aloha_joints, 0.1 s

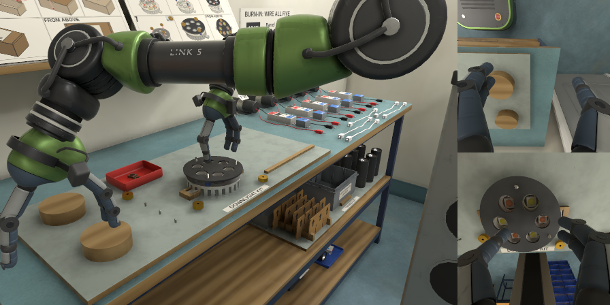R joints -20 -1 84 39 -74 99, 421 -28 96, 0 -1 -100, 5 -100 1, 72, tips 0 -45 145, 12 44 147, -12 44 147. L joints 28 -19 106 -36 -68 -115, 312 414 135, 0 0 -100, 8 100 0, 121, tips 0 70 146, 12 -68 147, -12 -68 147. Torso joints 834. Base. Camera -129 582 425, 60 -71 -38, -76 -65 0
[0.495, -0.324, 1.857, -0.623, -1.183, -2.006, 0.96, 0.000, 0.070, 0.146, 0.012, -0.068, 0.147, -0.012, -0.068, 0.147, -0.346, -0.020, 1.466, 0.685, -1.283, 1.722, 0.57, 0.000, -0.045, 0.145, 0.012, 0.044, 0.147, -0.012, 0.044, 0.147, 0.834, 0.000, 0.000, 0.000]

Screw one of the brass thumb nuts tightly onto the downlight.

[0.495, -0.323, 1.856, -0.623, -1.184, -2.006, 0.81, 0.000, 0.059, 0.146, 0.012, -0.058, 0.147, -0.012, -0.057, 0.147, -0.365, 0.049, 1.386, 0.689, -1.502, 1.439, 0.41, 0.000, -0.033, 0.145, 0.012, 0.032, 0.147, -0.012, 0.032, 0.147, 0.834, 0.000, 0.000, 0.000]
